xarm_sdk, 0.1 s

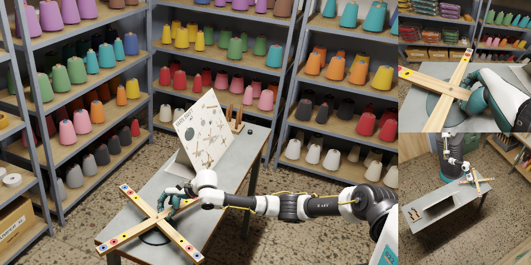R 549 -548 64, 39 24 -89, 50 -86 -1, 26, tips 15 26 124, 24 66 125, 6 67 124, -10 43 56, -22 42 51. Base. Camera 664 454 1044, -19 -83 -52, -98 19 6
arm.set_servo_cartesian([549.4, -547.6, 64.1, -179.2, -27.2, 30.0])
arm.set_gripper_position(228)
arm.move_thumb(14.9, 25.7, 123.7)
arm.move_index(23.5, 66.3, 124.7)
arm.move_middle(6.3, 66.6, 124.2)
arm.move_ring(-10.4, 43.2, 55.7)
arm.move_little(-21.9, 41.6, 50.6)
base.move(0.0, 0.0, 0.0)

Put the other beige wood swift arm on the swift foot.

arm.set_servo_cartesian([549.7, -547.6, 59.8, -179.3, -27.4, 30.0])
arm.set_gripper_position(95)
arm.move_thumb(19.9, 61.9, 108.6)
arm.move_index(21.3, 48.3, 117.9)
arm.move_middle(5.4, 49.6, 117.1)
arm.move_ring(-10.7, 43.5, 55.5)
arm.move_little(-21.2, 41.1, 51.4)
base.move(0.0, -0.1, 0.0)
